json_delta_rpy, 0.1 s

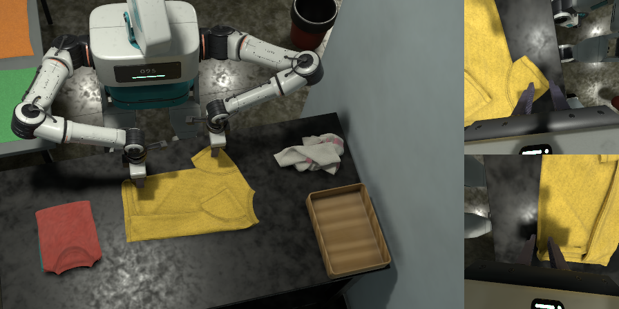R 388 -58 16, 6 0 -100, 100 2 6, 32. L 295 199 15, 0 0 -100, -100 -3 0, 39. Base. Camera 1182 7 1882, -41 12 -90, 13 99 7

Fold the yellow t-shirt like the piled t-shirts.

{"right": {"position": {"x": 0.4, "y": 0.0, "z": -1.0}}, "left": {"position": {"x": 0.3, "y": 0.0, "z": -1.0}}}
